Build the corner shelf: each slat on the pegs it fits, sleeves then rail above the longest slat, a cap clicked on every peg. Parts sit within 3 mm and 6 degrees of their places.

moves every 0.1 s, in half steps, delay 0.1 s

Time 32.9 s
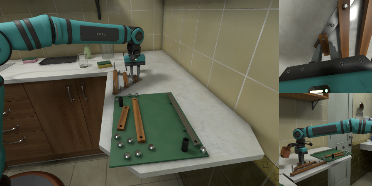C529 R492589448500600500401500485022

hold
R499498498500500500510
hold
hold
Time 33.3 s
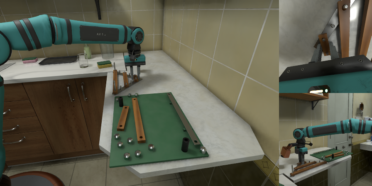C529 R492589448500600500401500485032

hold
R499492498
R499470496
R500446487
R501432454
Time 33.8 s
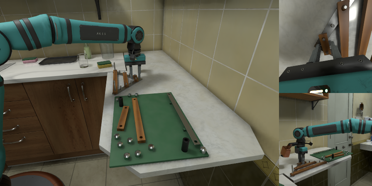C529 R492584447500600500401500485032

R502436416
R504456382500502500500
R507474365
R506488358500502500500
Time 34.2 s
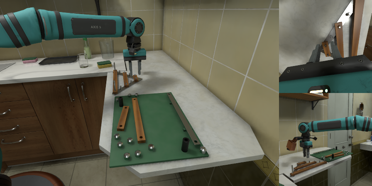C529 R493578431500600500401500486032

R505496356500502500500
R505498356
R505498356
R505496356
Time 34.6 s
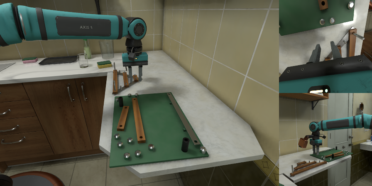C529 R494577404500600501401500486032

R507498355499502498500
R505498356
R505498356
R505498356498502501500
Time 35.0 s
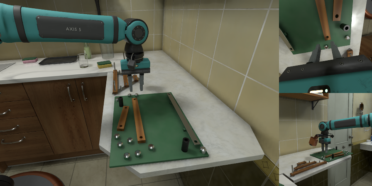C529 R495577381500600501401500487032

R505498359
R504498375
R503498398
R501496434
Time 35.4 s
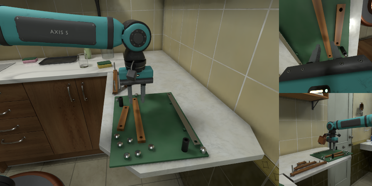C529 R496577362499600501401499488032

hold
hold
R499498498499500498500
hold
hold
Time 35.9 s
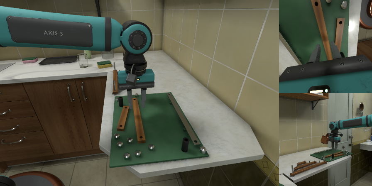C529 R496577358500600500401500488032

hold
hold
hold
R497498502
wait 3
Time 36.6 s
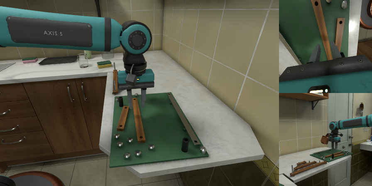C529 R496577359500600500401500488032

R497512502
R497528502
R496542501
R497546500
R497538500
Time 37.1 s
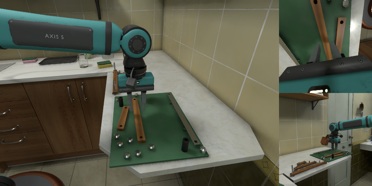C529 R496583359500600500401500488032

R497528500
hold
hold
hold
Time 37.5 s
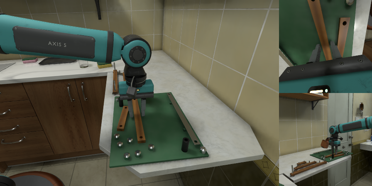C529 R496587359500600500401500488032

R498498501
hold
hold
R497498500500502500467
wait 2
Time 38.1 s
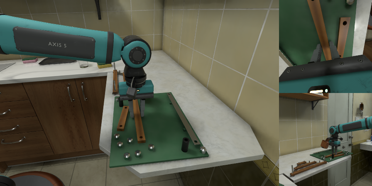C529 R496587359500600500401500489022

hold
R498484501
R498460501
R498428504
R494398509
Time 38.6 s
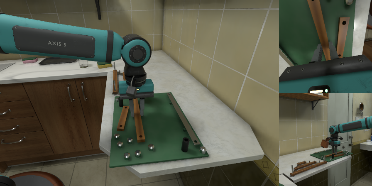C529 R496584359500600500401500489022

R487394532500498500500
R477414567
R469444598
R463472620
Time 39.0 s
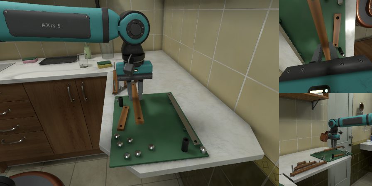C529 R494569365500600500401500488022

R459486628
R457494630
R458498631
R458498631502498499500
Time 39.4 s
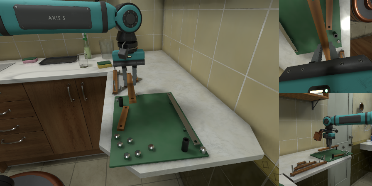C529 R488566386500600500401500488022

R457498632
R457498632
R458498631501498502500
R458500631
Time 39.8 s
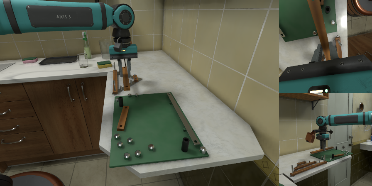C529 R481566408500600500401500487022

R458498631
R457500630
R459512626503498500500
R462536616
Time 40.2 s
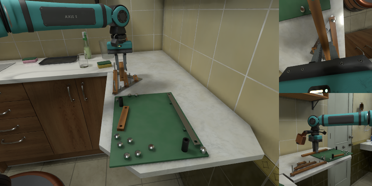C529 R475566430500600499401500486022

R470556590
R484568555
R492560523
R496538505
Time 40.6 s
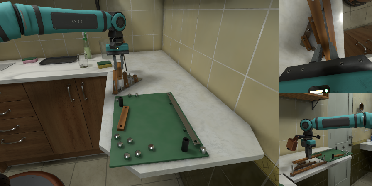C529 R471576444500600500401500486022

hold
hold
hold
hold
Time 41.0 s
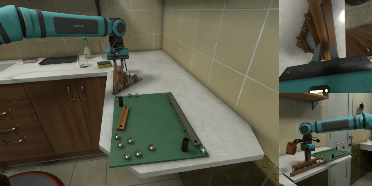C529 R470579445500600500401500486022

hold
R500498497
R502498496
hold
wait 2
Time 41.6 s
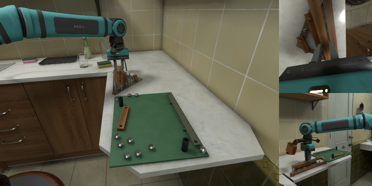C529 R471579444500600500401500486022

R498506497
R498516497
R498524497
R499524498
R499526498
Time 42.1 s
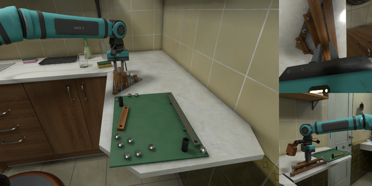C529 R471582444499600500401500486022

R499526498
R499520498
hold
hold
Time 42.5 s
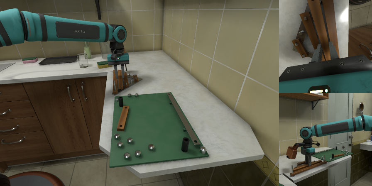C529 R471587444499600500401500486022

hold
hold
R499496498500500500510
hold
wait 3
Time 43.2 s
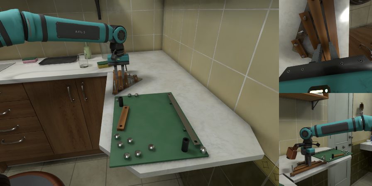C529 R471587444500600500401500486032

hold
R499484498
R499458498
R500426487500502500500
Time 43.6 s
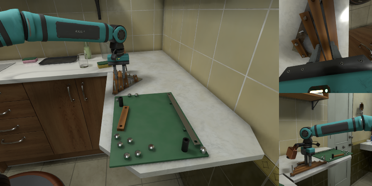C529 R471585445500600500401500486032

R503402470500504500500
R507406440500508500500
R514432405500508500500
R518460377500508500500
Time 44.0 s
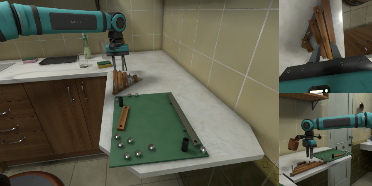C529 R472570437500600500401500489032

R520482363500508500500
R521492357499510498500
R521498357499510498500
R519498356499510498500
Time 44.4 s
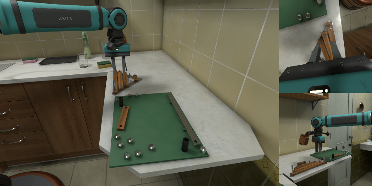C529 R475568414500600501400500494032

R521498357500508500500
R519498356498508501500
R521498357497508500500
R521498357497508500500
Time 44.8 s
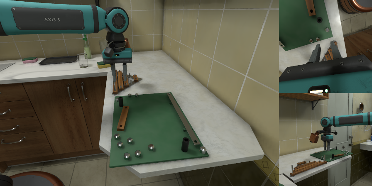C529 R479568390499600501400499499032

R521498357499510498500
R519508358499510498500
R520522363499510498500
R516542388497508500500
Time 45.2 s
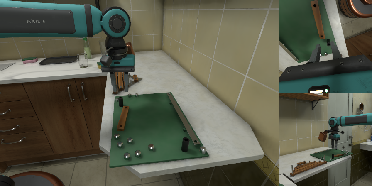C529 R482570367500600501400500504032

R511560424497506500500
R503558460
R501538484
R498516494
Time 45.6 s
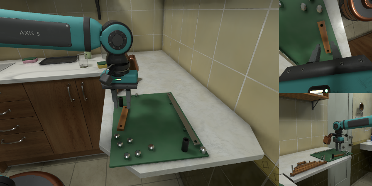C529 R484579357500600500400500507032

hold
R497500500500502500500
hold
hold
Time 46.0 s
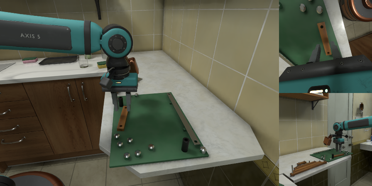C529 R484579357500600500400500508032

R498510501
R498522501
R498534501
R498536501
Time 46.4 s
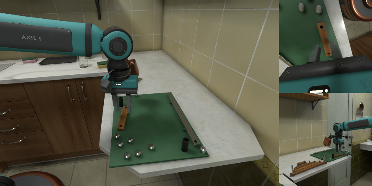C529 R484583357500600500400500508032

R498530501
R497522500
hold
hold
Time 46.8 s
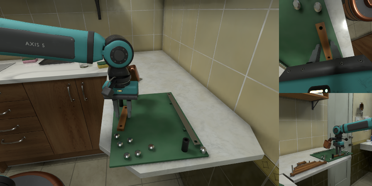C529 R484587357500600500400500508032

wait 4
R497498502
hold
hold
hold
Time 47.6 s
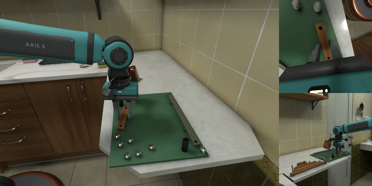C529 R483587358500600500400500508032

hold
R497498500500500500467
hold
hold
hold
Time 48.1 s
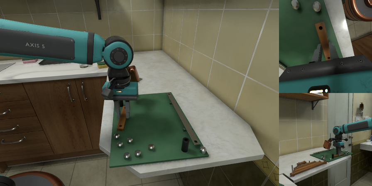C529 R483587358500600500400500508022

R500484500
R500460500
R498428504500498500500
R497400510
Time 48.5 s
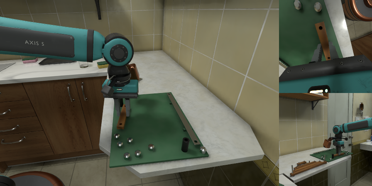C529 R484582358500600500400500508022

R498396534500496500500
R499414568500494500500
R499444603500492500500
R499470626500492500500
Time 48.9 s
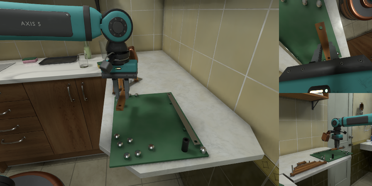C529 R484568367500600500400500505022

R498488634500492500500
R497496637502492499500
R497498637503492500500
R500500637503492500500
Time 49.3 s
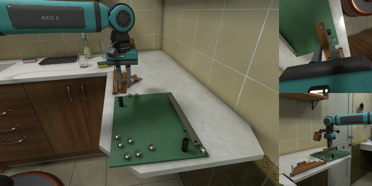C529 R484566389500600500400500500022

R500498637503492500500
R500500637500492500500
R497498637500492500500
R497498637500492500500
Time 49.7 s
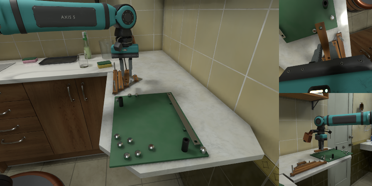C529 R484566412500600499400500495022

R499500636503492500500
R499500636503492500500
R500514630503492500500
R500536620500492500500
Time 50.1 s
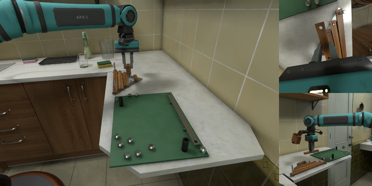C529 R485567435500600500400500491022

R499556593500492500500
R499568556
R498558524503494500500
R499536506
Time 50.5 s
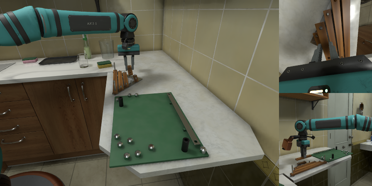C529 R485577447500600499401500487022

hold
hold
hold
hold
hold
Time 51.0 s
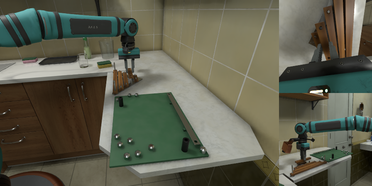C529 R485579447499600500401500486022

hold
hold
R499496496
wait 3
R499498498
hold
R499504498
R500512497
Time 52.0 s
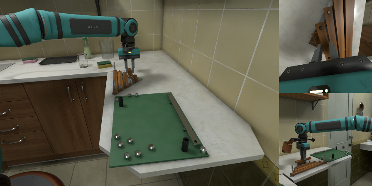C529 R485579447499600500401500486022

R500520497
R500522497
R499524498
R499526498
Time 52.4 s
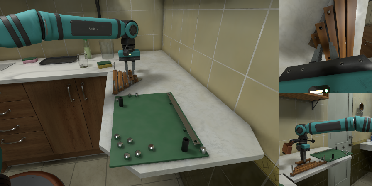C529 R485583447499600500401499486022

R499522498
R499514498
hold
hold
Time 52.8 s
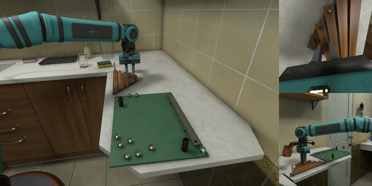C529 R485586447499600500401499486022

hold
R499498498499500498510
R499498498499500498509
hold
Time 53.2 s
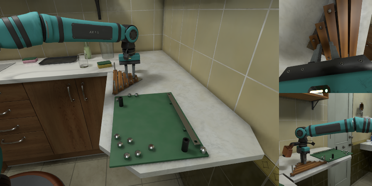C529 R485587447500600500401500486031

hold
R499492498
R498474497
R498450491
R496430468
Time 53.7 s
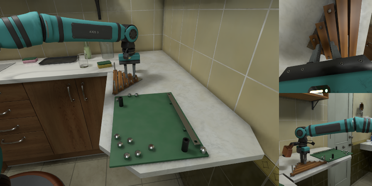C529 R485585447500600500401500486031

R494424439
R492440406
R490464383
R490484373500502500500
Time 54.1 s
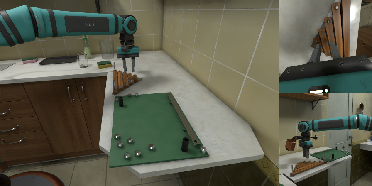C529 R484574434500600500401500486031

R489494368
R488496367
R486498368
R486496368
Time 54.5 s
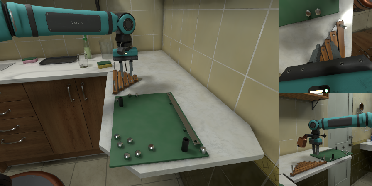C529 R482573415500600500401500487031

R486498368
R488498367
R489498371
R489498388
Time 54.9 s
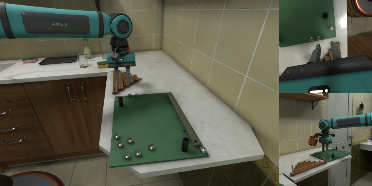C529 R480573393500600501401500487031

R490496410
R494498442
hold
hold
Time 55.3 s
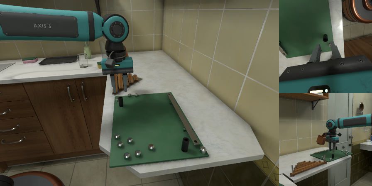C529 R479573379500600500401500487031

hold
R497498500
hold
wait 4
R496516501501500502495
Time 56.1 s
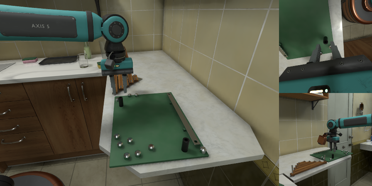C529 R479573378500600500401500487031

R496536501
R497552500
R498554501
R497546500
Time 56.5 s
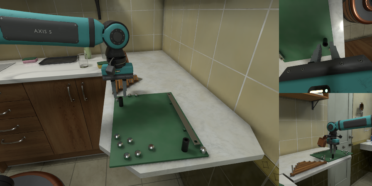C529 R479581379499600500401499487026

R497534500
R499520498
hold
hold
